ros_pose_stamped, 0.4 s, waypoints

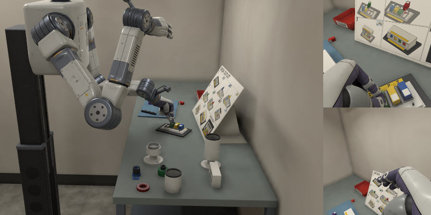R 400 -68 494, -20 75 -63, 84 46 29, 96, tips 15 -12 123, 21 106 124, 4 106 125, -13 107 122, -28 104 102. L 493 166 52, 32 -17 -93, -49 -87 0, 0, tips 15 -41 124, 17 -50 125, 6 -44 67, -9 -40 59, -21 -40 54. Base. Camera 447 -1429 700, 0 94 -34, 100 1 2
right_pose: {position: {x: 0.4004, y: -0.0683, z: 0.4936}, orientation: {x: -0.406, y: -0.806, z: -0.323, w: 0.286}}
right_gripper: {position: 0.0960}
right_thumb: {thumb_x: 0.0149, thumb_y: -0.0120, thumb_z: 0.1231}
right_index: {index_x: 0.0211, index_y: 0.1056, index_z: 0.1242}
right_middle: {middle_x: 0.0039, middle_y: 0.1063, middle_z: 0.1253}
right_ring: {ring_x: -0.0126, ring_y: 0.1067, ring_z: 0.1216}
right_little: {little_x: -0.0281, little_y: 0.1044, little_z: 0.1022}
left_pose: {position: {x: 0.4932, y: 0.1658, z: 0.0516}, orientation: {x: 0.951, y: -0.248, z: 0.179, w: 0.044}}
left_gripper: {position: 0.0000}
left_thumb: {thumb_x: 0.0155, thumb_y: -0.0413, thumb_z: 0.1240}
left_index: {index_x: 0.0168, index_y: -0.0500, index_z: 0.1252}
left_middle: {middle_x: 0.0065, middle_y: -0.0436, middle_z: 0.0670}
left_ring: {ring_x: -0.0095, ring_y: -0.0401, ring_z: 0.0595}
left_little: {little_x: -0.0212, little_y: -0.0396, little_z: 0.0541}
base: {forward: 0.0000, left: 0.0000, turn_left: 0.000}

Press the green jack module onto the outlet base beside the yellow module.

right_pose: {position: {x: 0.3990, y: -0.0685, z: 0.4929}, orientation: {x: -0.406, y: -0.806, z: -0.323, w: 0.286}}
left_pose: {position: {x: 0.4936, y: 0.1670, z: 0.0295}, orientation: {x: 0.953, y: -0.248, z: 0.169, w: 0.044}}
left_thumb: {thumb_x: 0.0182, thumb_y: -0.0644, thumb_z: 0.1142}
left_index: {index_x: 0.0217, index_y: -0.0276, index_z: 0.1144}
left_middle: {middle_x: 0.0065, middle_y: -0.0446, middle_z: 0.0632}
left_ring: {ring_x: -0.0105, ring_y: -0.0411, ring_z: 0.0567}
left_little: {little_x: -0.0212, little_y: -0.0406, little_z: 0.0521}
